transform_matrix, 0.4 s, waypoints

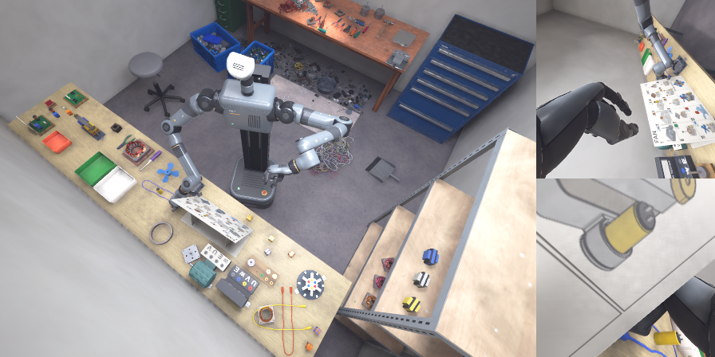R 552 -375 11, -1 -34 -94, 89 -43 14, 9, tips 17 29 108, 25 64 109, 6 44 75, -13 40 67. L 517 197 479, 59 -27 -76, 18 96 -21, 5, tips 24 -32 124, 25 -68 125, 6 -40 65, -13 -37 59. Base. Camera 981 244 1517, -43 -5 -90, -17 99 2
right matrix: 0.454 0.891 -0.014 0.552 0.835 -0.431 -0.342 -0.375 -0.311 0.144 -0.940 0.011; gripper: 0.009; thumb: 0.017 0.029 0.108; index: 0.025 0.064 0.109; middle: 0.006 0.044 0.075; ring: -0.013 0.040 0.067
left matrix: -0.787 0.182 0.589 0.517 0.017 0.961 -0.274 0.197 -0.616 -0.206 -0.760 0.479; gripper: 0.005; thumb: 0.024 -0.032 0.124; index: 0.025 -0.068 0.125; middle: 0.006 -0.040 0.065; ring: -0.013 -0.037 0.059
base: 0.000 0.000 0.000

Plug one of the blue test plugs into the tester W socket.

right matrix: 0.454 0.891 -0.014 0.552 0.835 -0.431 -0.341 -0.375 -0.310 0.143 -0.940 -0.001; thumb: 0.017 0.028 0.108; index: 0.025 0.064 0.108
left gripper: 0.004; index: 0.026 -0.068 0.125; middle: 0.006 -0.039 0.065; ring: -0.013 -0.037 0.060
